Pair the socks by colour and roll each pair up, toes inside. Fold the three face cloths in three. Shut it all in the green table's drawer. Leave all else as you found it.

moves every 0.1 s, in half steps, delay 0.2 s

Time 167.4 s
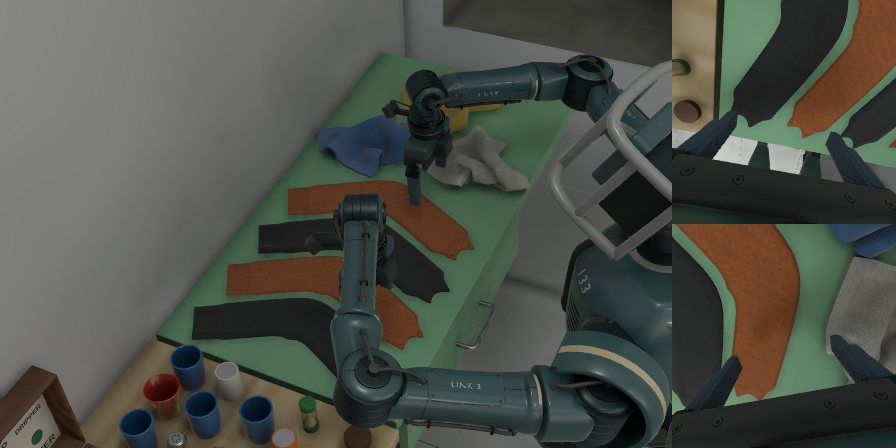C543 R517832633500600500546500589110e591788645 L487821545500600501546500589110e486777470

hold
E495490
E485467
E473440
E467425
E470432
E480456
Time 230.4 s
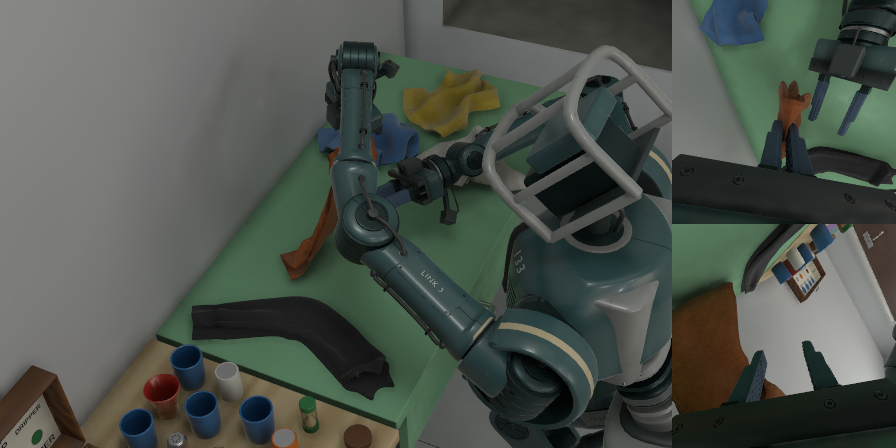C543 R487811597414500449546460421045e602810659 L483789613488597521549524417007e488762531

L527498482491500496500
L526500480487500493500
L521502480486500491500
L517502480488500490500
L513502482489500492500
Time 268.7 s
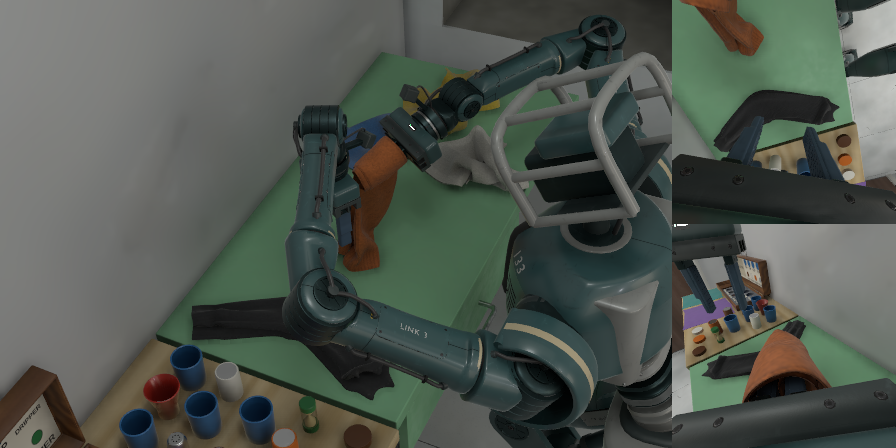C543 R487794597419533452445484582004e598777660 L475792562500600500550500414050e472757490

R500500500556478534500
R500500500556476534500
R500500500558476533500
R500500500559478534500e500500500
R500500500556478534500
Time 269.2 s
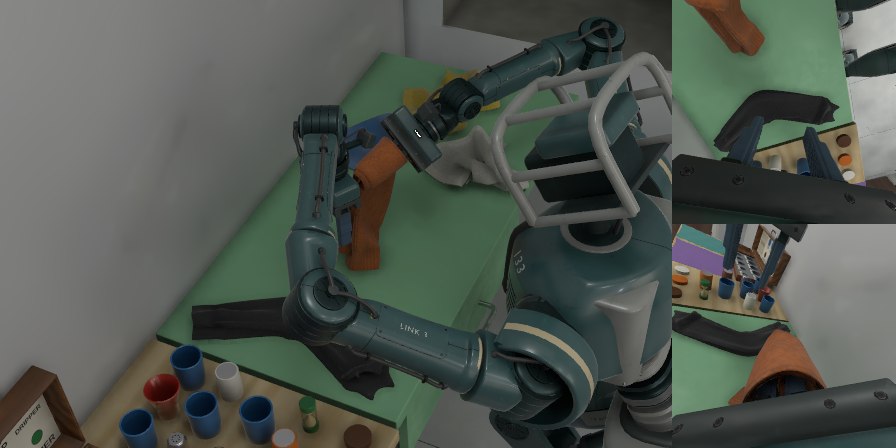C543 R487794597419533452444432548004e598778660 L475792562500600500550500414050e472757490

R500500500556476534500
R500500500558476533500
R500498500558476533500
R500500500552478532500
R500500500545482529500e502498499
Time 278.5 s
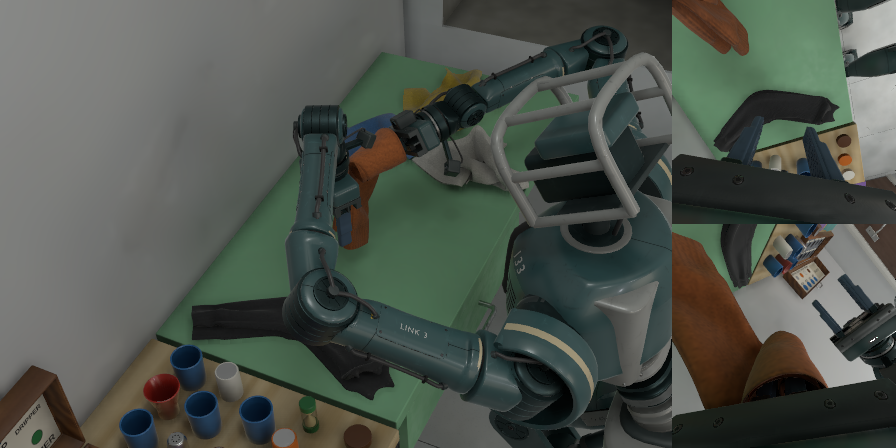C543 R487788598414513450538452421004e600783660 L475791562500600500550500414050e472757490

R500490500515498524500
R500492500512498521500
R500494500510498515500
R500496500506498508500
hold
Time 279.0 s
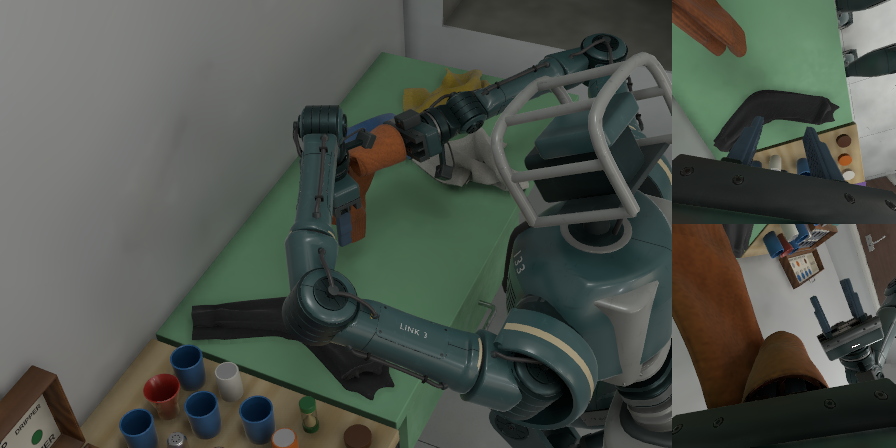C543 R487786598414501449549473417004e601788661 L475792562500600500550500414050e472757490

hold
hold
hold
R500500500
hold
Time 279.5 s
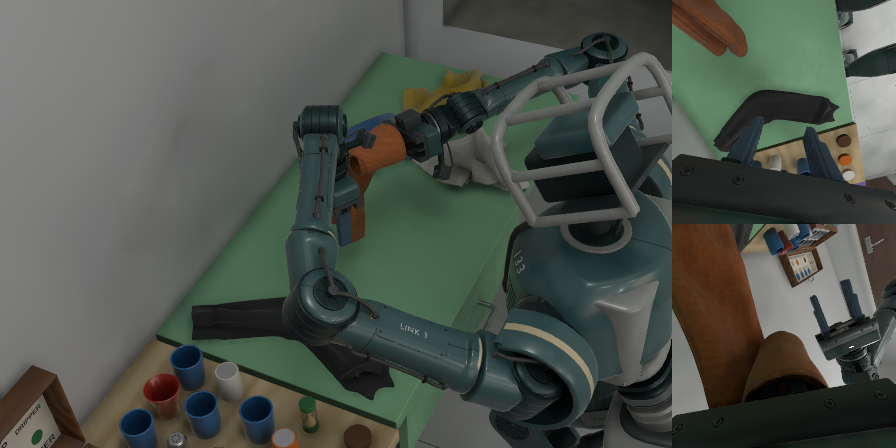C543 R487785598414500449550476417004e601787661 L475792562500600500550500414050e472757490

hold
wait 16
R500500500505500504500
R500500500509502509500
R500500500513502515500
R498500501519502521500
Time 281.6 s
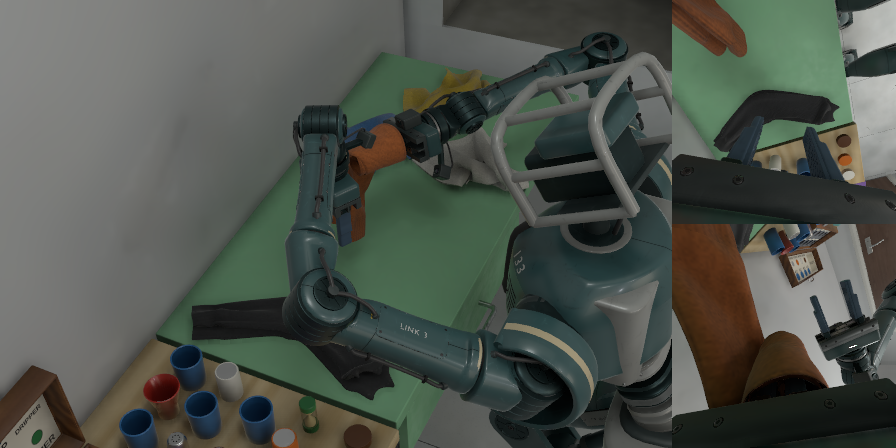C543 R487785598414500449550477416004e601787661 L475792562500600500550500414050e472757490

R500498500522504524500
R500498500523504525500
R500498503523504525500
R500496500523504525500
R500498500523502525500
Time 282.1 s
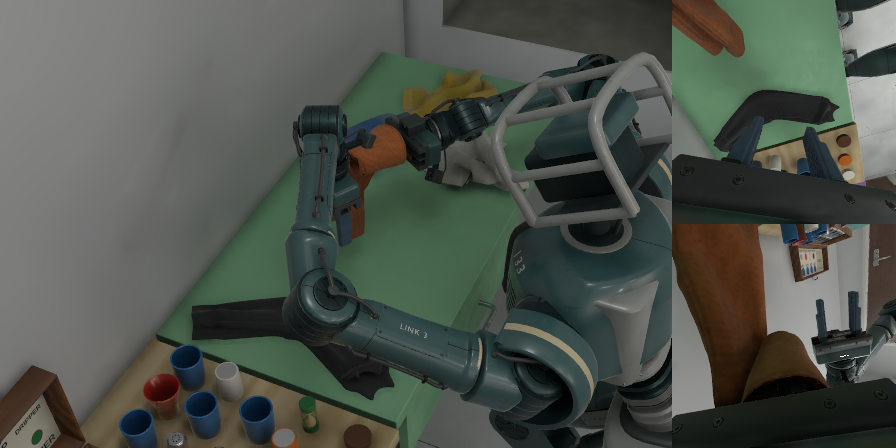C543 R487785598413492451549502413004e600800661 L475792562500600500550500414050e472757490

R500498500525502524500
R500498500523504523500
R500498497521504522500
R499498498516502518500
R500500500511500512500
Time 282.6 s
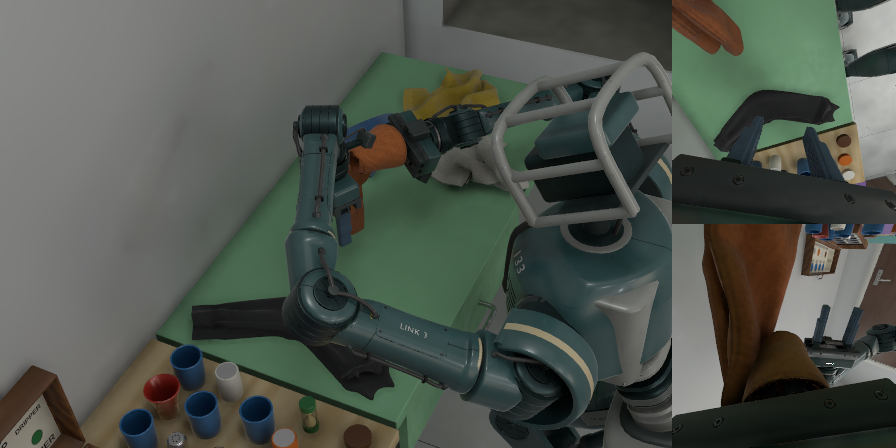C543 R487784599415483451542532415004e599807660 L475792562500600500550500414050e472757490

hold
hold
hold
hold
hold
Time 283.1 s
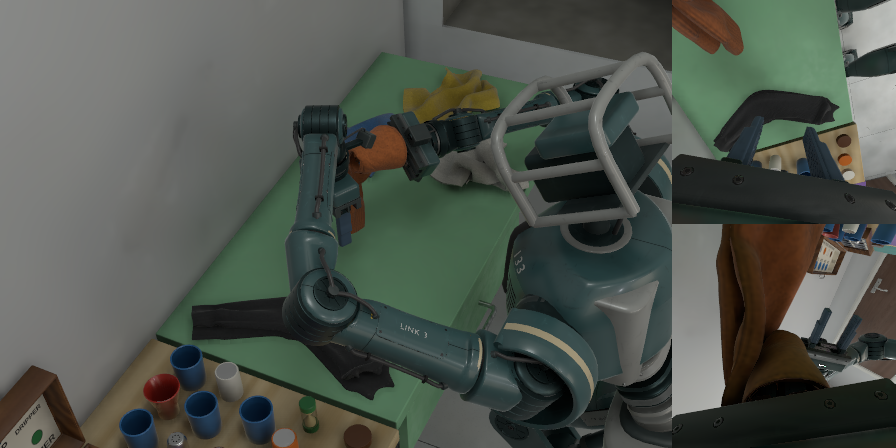C543 R487784598416479450538543418004e599810659 L475792562500600500550500414050e472757490

hold
hold
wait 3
R500498500508502504500
R500498500517504510500
R500500500530508518500
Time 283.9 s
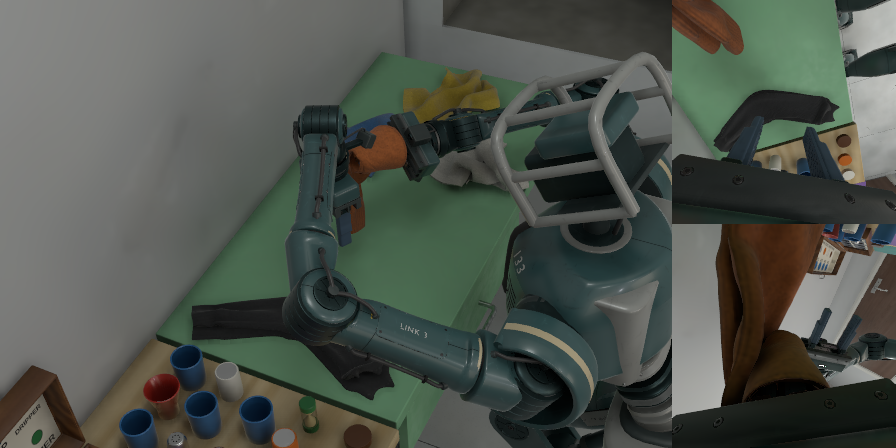C543 R487784598416479450538543418004e599810659 L475792562500600500550500414050e472757490

R500500500543510526500
R500500500552512532500
R500500500556514534500
R500500500559514534500
R500500500559514534500
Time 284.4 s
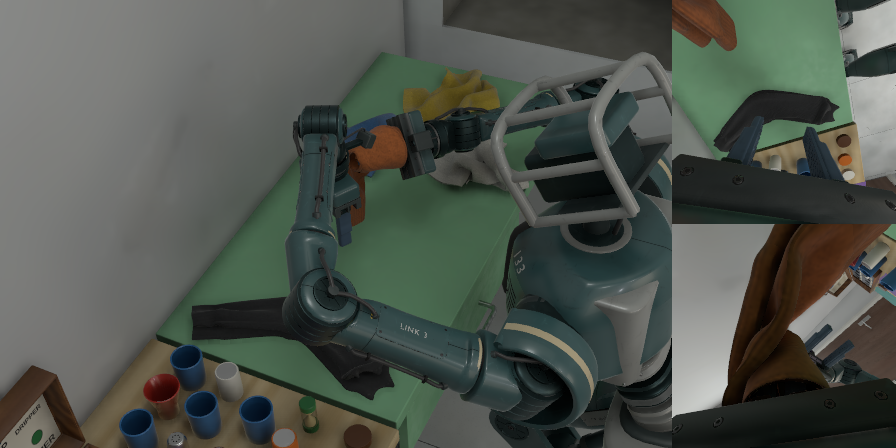C543 R487784598416479450518577438004e599810659 L475792562500600500550500414050e472757490

R500500500559514534500
R500500500559514534500
R500500500559514534500
R500500500559514534500
R500500500560514536500
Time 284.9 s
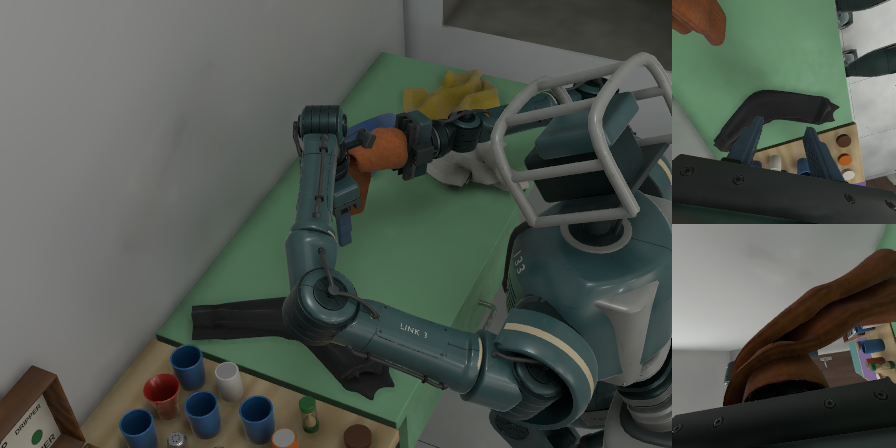C543 R487784598416480450483598489004e599810659 L475792562500600500550500414050e472757490

R500500500559514534500
R500500500554514531500
R500500500548512530500e501490502
R500500500535508522500
R500498500526506516500
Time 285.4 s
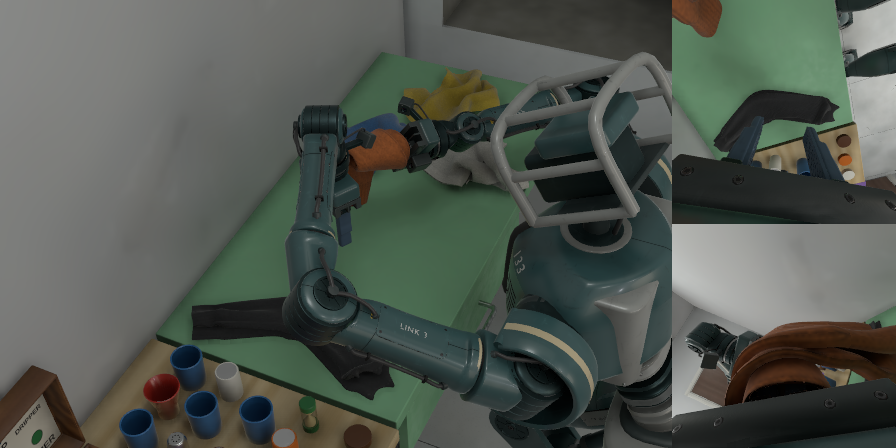C543 R487784598415480451456579542004e599809659 L475792562500600500550500414050e472757490

R500500500
R500500500504500502500
hold
hold
hold
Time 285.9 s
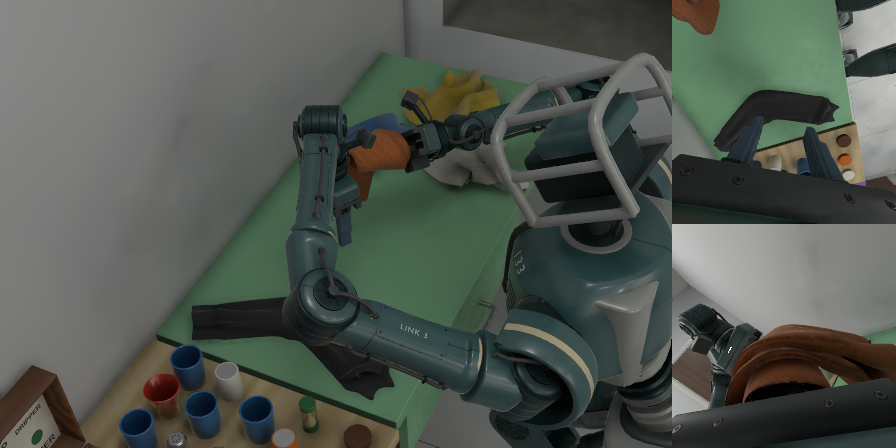C543 R487784598416480450451568555004e599808660 L475791562500600500550500414050e472757490

hold
hold
hold
hold
R499502496
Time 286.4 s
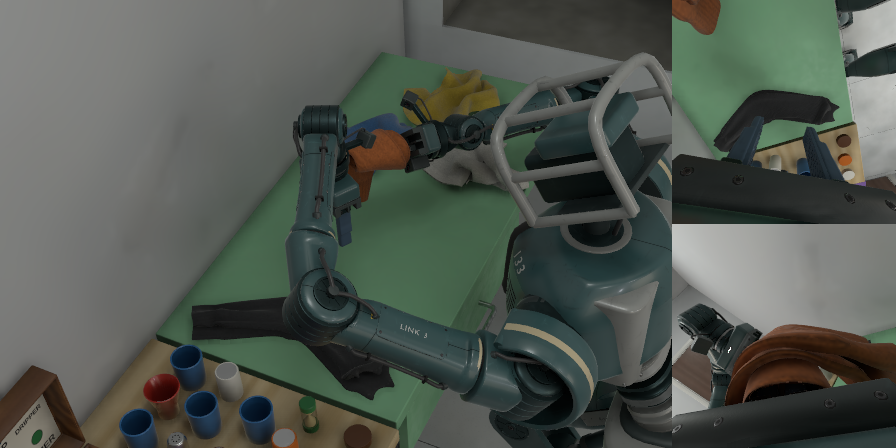C543 R486784598416480450451568555004e599809659 L475792562500600500550500414050e472757490

R496508483505494497500
R492518469509490491500e476514497
R487530460511488487500e465516496
R480536455514488482500e457522494
R475542459517492478500e449526490
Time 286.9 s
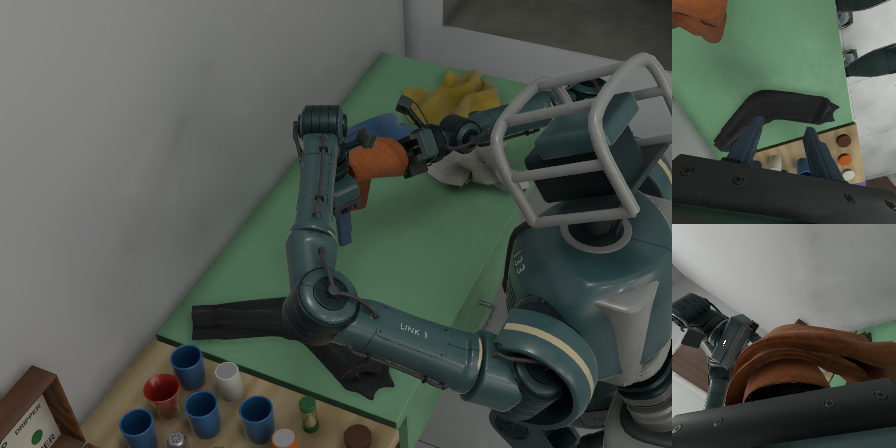C543 R485787594418485445451568555004e596810659 L475791562500600500550500414050e472757490

R468544472517500476500e447526488
R463540482515506477500e445526485
R461534493512512482500e451524483
R463526504508516484500e460520485
R473514507505516489500
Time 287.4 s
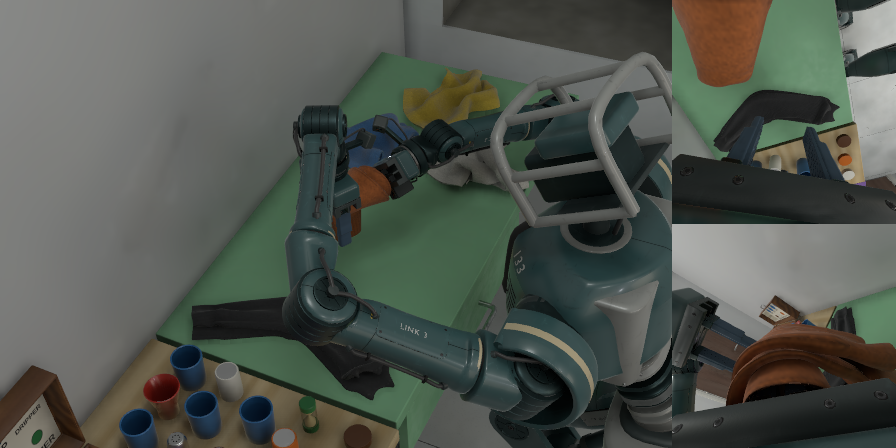C543 R477798585418510444464568564004e582817657 L475792562500600500550500414050e472757490

R482508506503512493500
hold
hold
hold
hold
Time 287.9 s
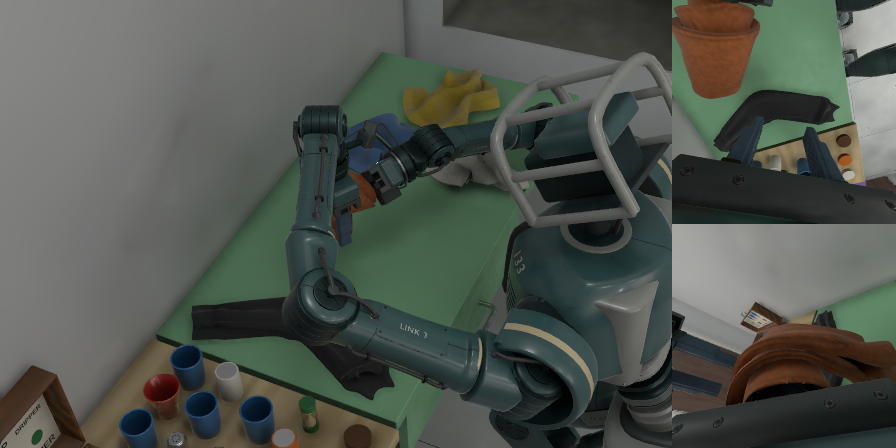C543 R471801587414517452476569569004e575820654 L475792562500600500550500414050e472757490

R500500500
hold
hold
R499502498
R495502496502500499500
R490506490
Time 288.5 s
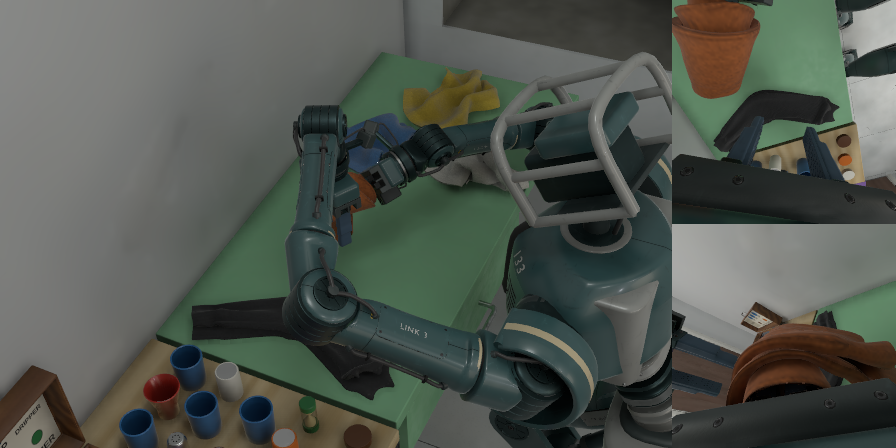C543 R471801587414517452476569569004e575820654 L475792562500600500550500414050e472757490

R488508486502502496500
R483514483504502495500
R479516481504502495500
R476520480503504493500
R474524481504504492500
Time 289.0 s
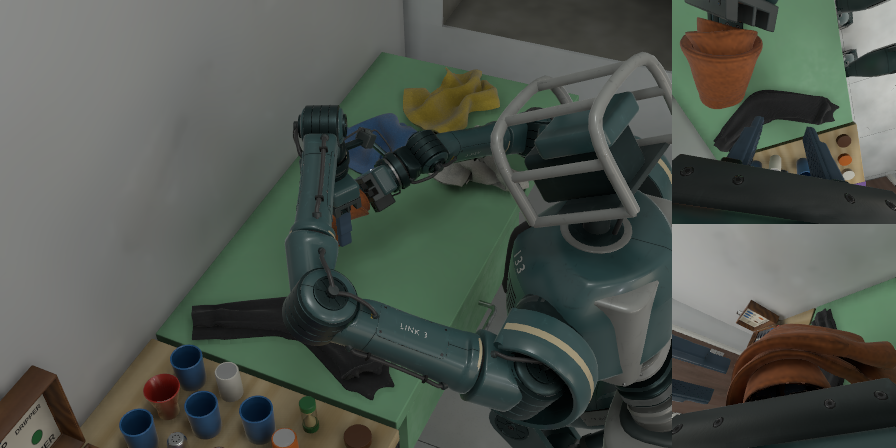C543 R468804583414521453478568570004e571821652 L475791562500600500550500414050e472757490

R474530484506504491500
R474534487506504491500
R475536493505504489500
R480540499506506488500
R484542509510504490500
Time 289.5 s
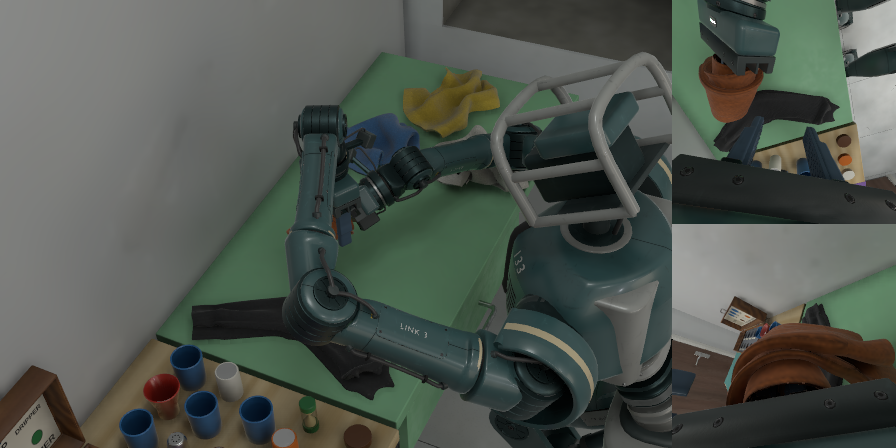C543 R460811579414529457486566574004e562824647 L475792562500600500550500414050e472757490

R487546516513504494500
R490546524514504492500
R494544529515502494500
R495534528518498497500
R495526523518496502500
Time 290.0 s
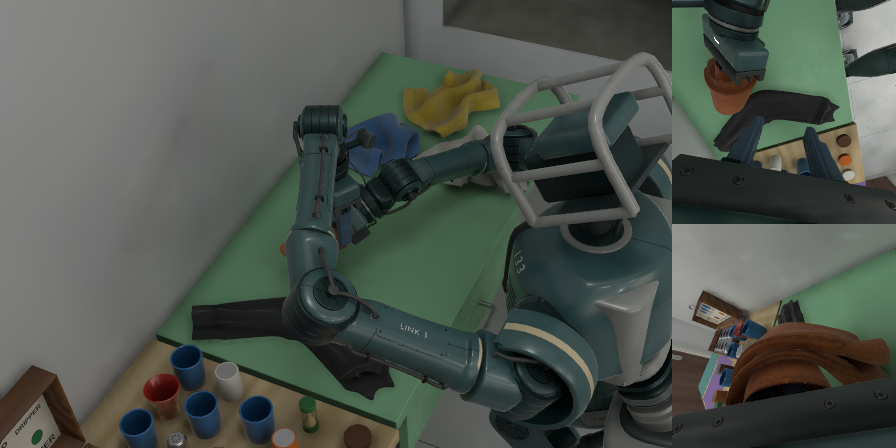C543 R457823583416540464494559581004e560824646 L475792562500600500550500414050e472757490

R492520520520496503500
R494518519520494503500
R494516519520494503500
R494514519520494503500
R496512515520494503500
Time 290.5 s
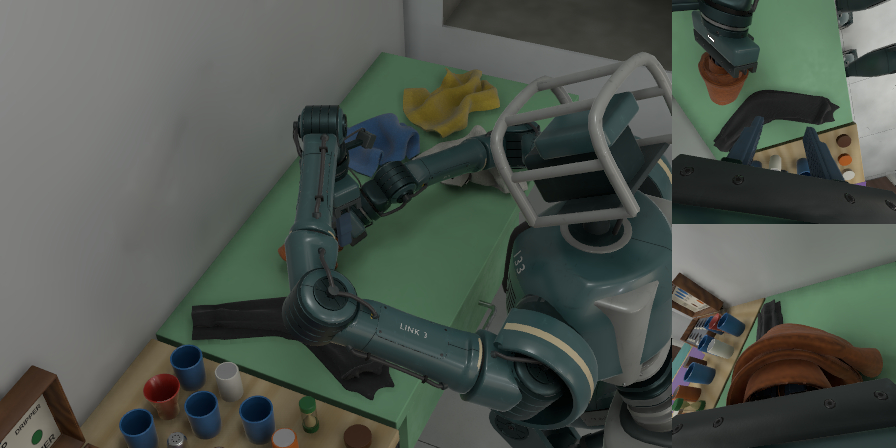C543 R455830589416545468490544589004e561822647 L475792562500600500550500414050e472757490

R496508515518494504500
R496508515518492504500
R496508515518492504500
R495506513518492504500
R496506512518490504500
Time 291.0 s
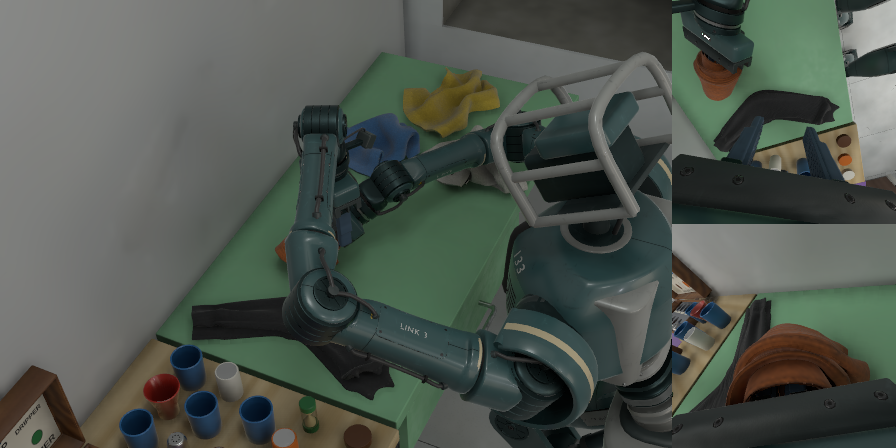C543 R454833593417547471482527595004e562820649 L475792562500600500550500414050e472757490

R496506512518490504500
R496506512518492504500
R496504512518492504500
R496504512518492504500
R496504512518490504500
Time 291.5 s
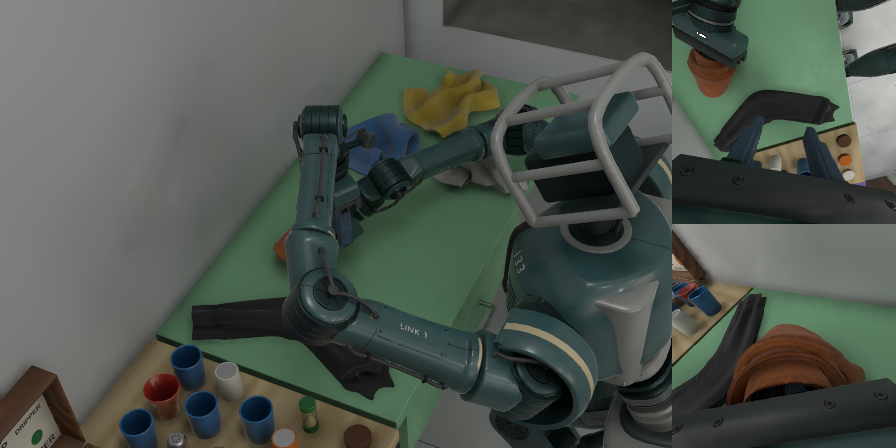C543 R452835597417548472474510596004e562817650 L475792562500600500550500414050e472757490

R496504512518490504500
R497504510517492503500
R497502510517492503500
R497502507515492504500
R497502507512494504500e501486504
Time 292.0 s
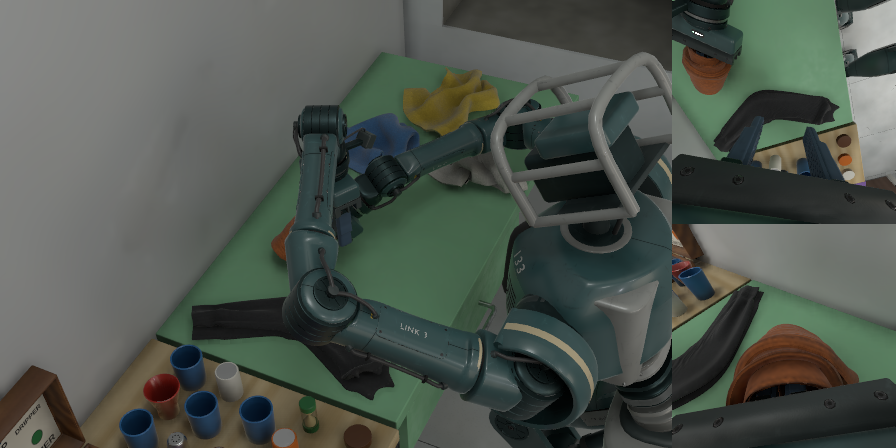C543 R452836600417550473466493594004e562813651 L475792562500600500550500414050e472757490

R499500506512494504500e499478506
R499500506510494503500
R500500503507496503500e497482502
R500500503507498503500
R500500500506498501500e497482502
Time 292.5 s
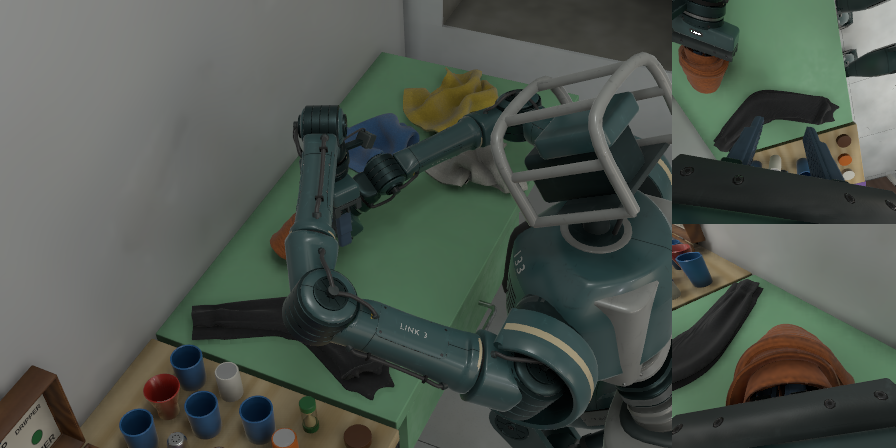C543 R451836601417550474461482590004e562809652 L475792562500600500550500414050e472757490

R500500500e497482502
hold
hold
hold
hold
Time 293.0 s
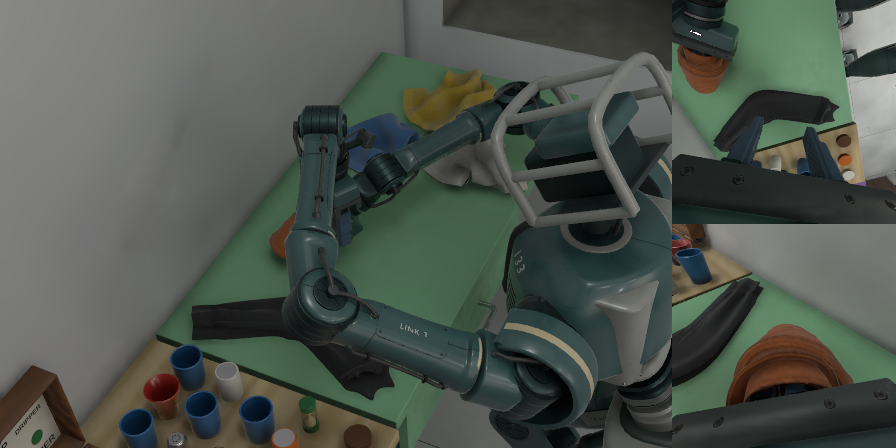C543 R451836602417550474460479589004e562805653 L475792562500600500550500414050e472757490

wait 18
L493504505501500502526
L485508510504502502500
L474516519508508501500
L464522528513510501500
L455530537514512500500
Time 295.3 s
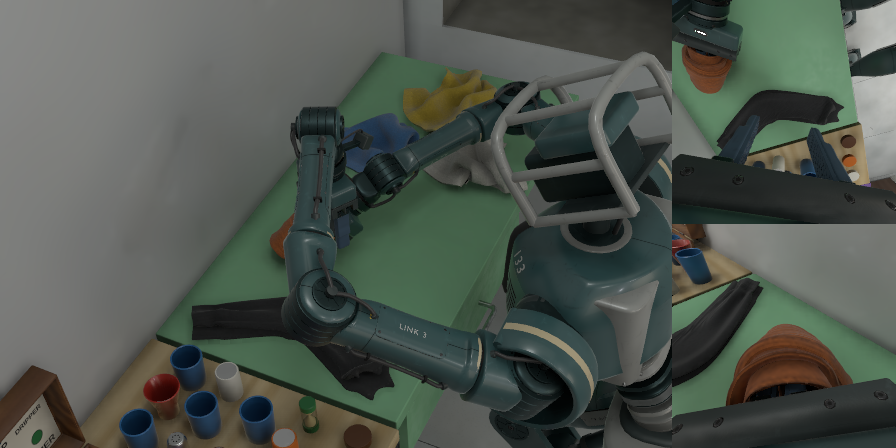C543 R451836602417550475460479589004e562805653 L473793564499600502549502413065e472757490

L451534542516514501500
L451534545518516502500
L455534547518516502500e492526513
L458536547517514503500
L460536548516512501500
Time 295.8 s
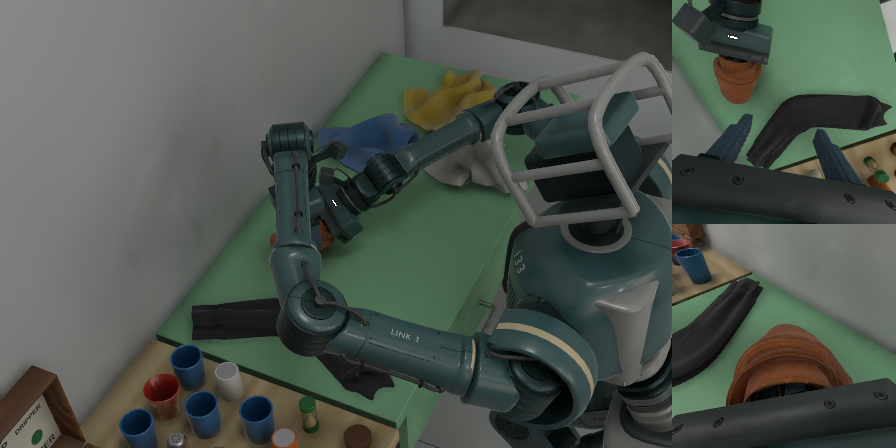C543 R451836602417550475460479589004e562805653 L460801575500599517537516409076e468766493

L462538547
L465538547504502502500
L469540549
L473540551
L478536548
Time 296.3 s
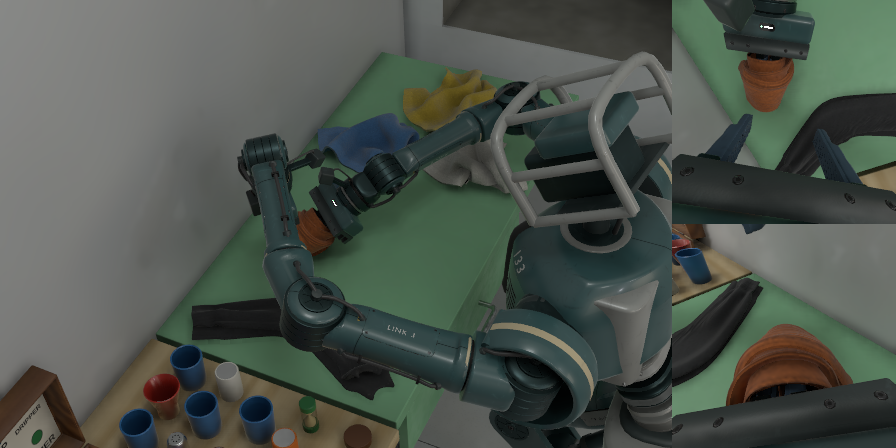C543 R451836602417550475460479589004e562805653 L450811588501597526530524408076e468773502

L483532542
L488522531
L491514519
L496504508
L500502503
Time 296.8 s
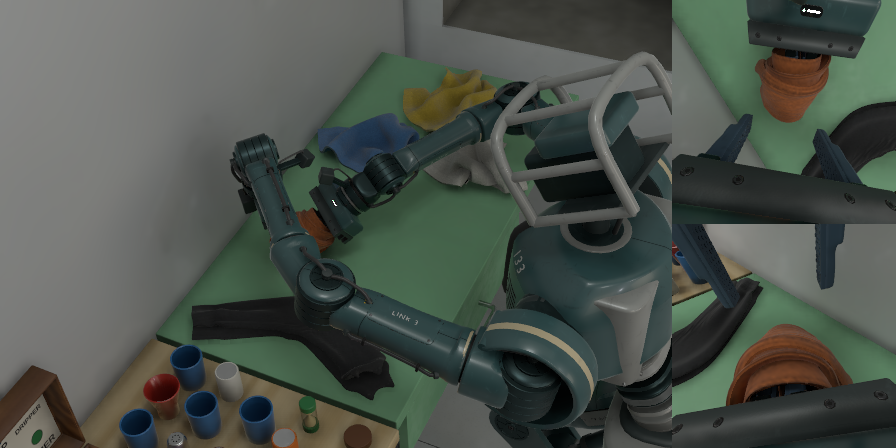C543 R451836602417550475460479589004e562805653 L445820599501597525530524408076e472779516

hold
hold
L502508499500500500510
L506520498
L509536499e493510490
L511546502e494514492
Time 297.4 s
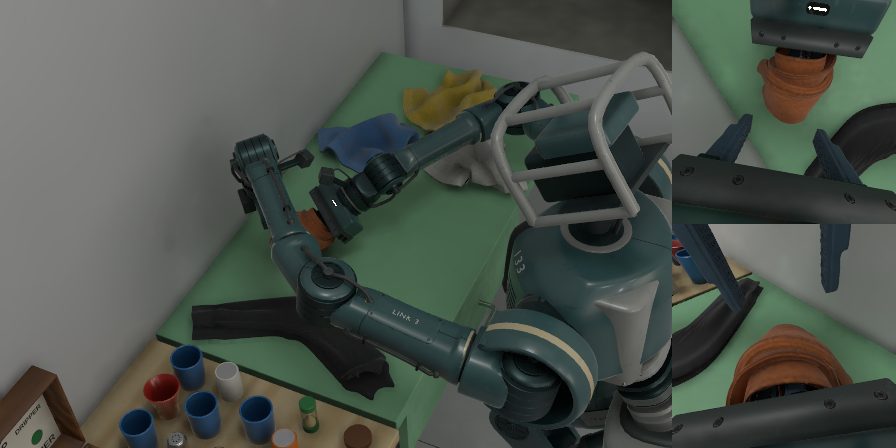C543 R451836602417550474460479589004e562805653 L444821600501597526530524408078e472779517

L510550503e495520496
L506552505
L504550509
L502548513
L498538511
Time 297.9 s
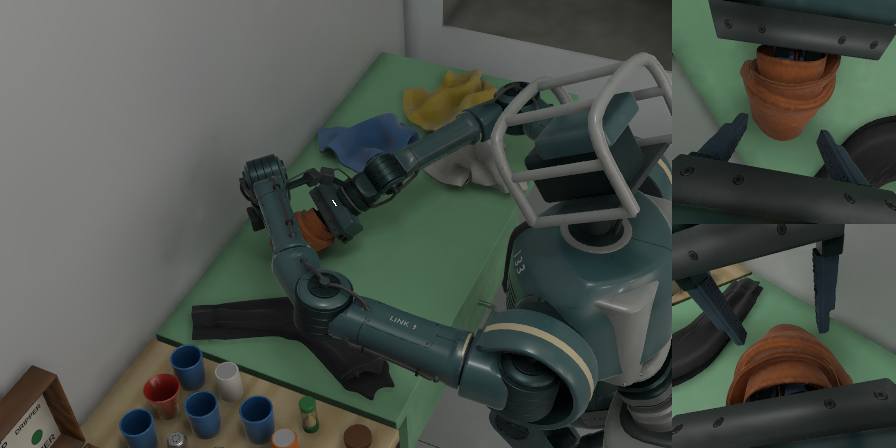C543 R451836602417550475460479589004e562806653 L447833600501597526530524408086e471784515

L499526508
L501512504
hold
L500500500
hold
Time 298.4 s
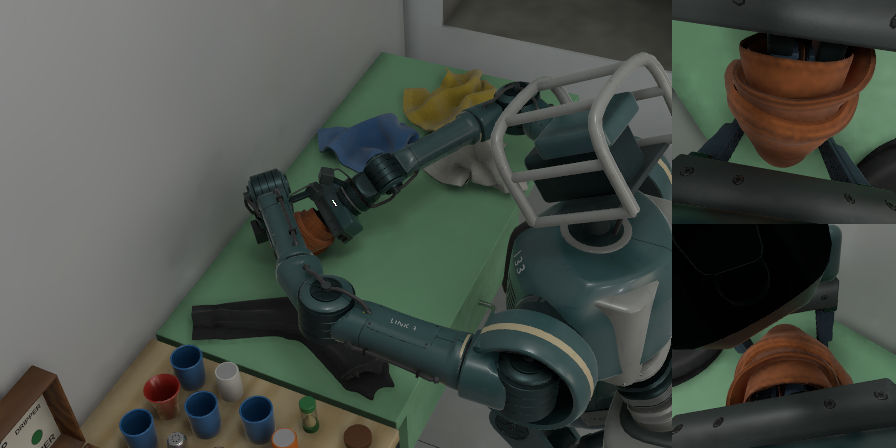C543 R451836602417550475460479589004e562806653 L447842603501597526530524408086e472789518

L500500500500500500496
L500500500
L500500500500500500496
hold
L500500500500500500496
hold
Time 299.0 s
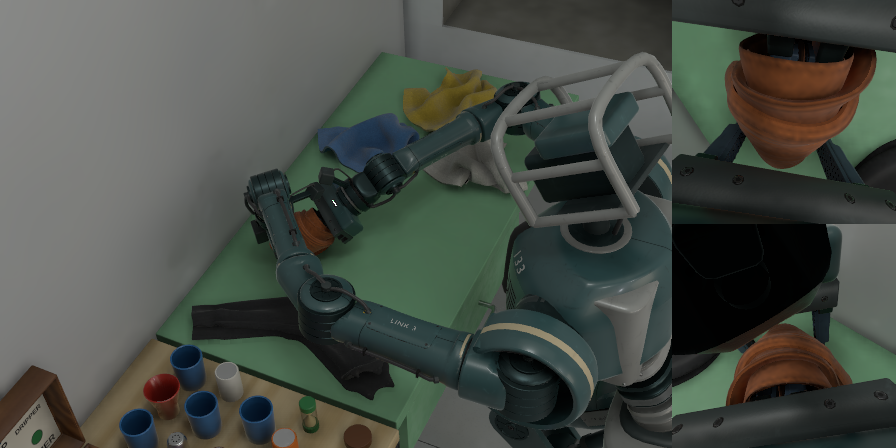C543 R451836602417550475460479589004e562806653 L447842603501597526530524408078e472789518

L500500500500500500496
hold
L500500500500500500496
hold
L500500500500500500496
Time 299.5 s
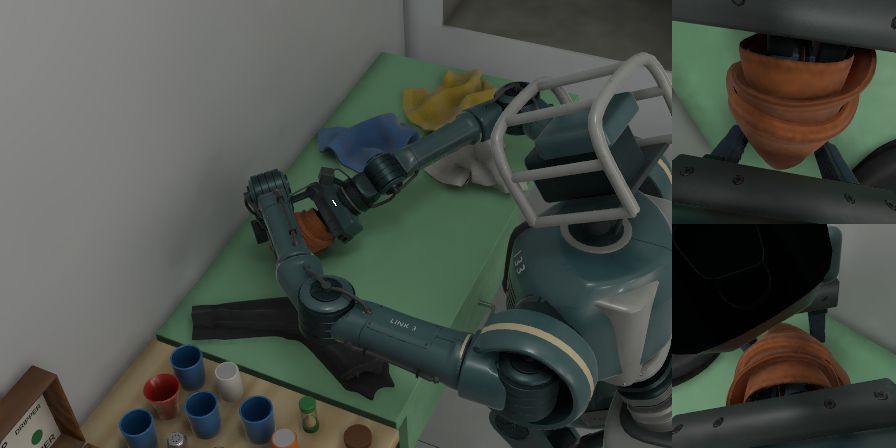C543 R451836602417550474460479589004e562806653 L447842603501597526530524408070e472789518

hold
L500500500500500500496
hold
L500500500500500500496
hold
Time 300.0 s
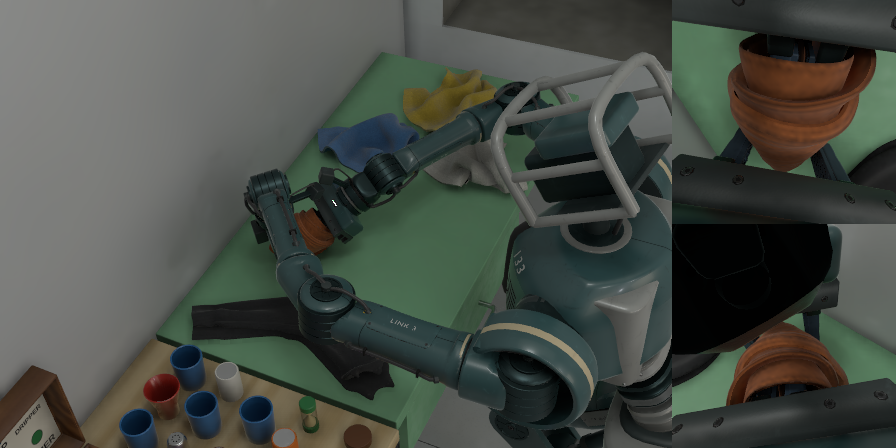C543 R451836602417550474460479589004e562806653 L447842603501597526530524408058e472789518

L500500500500500500496
hold
L500500500500500500496
hold
L500500500500500500496
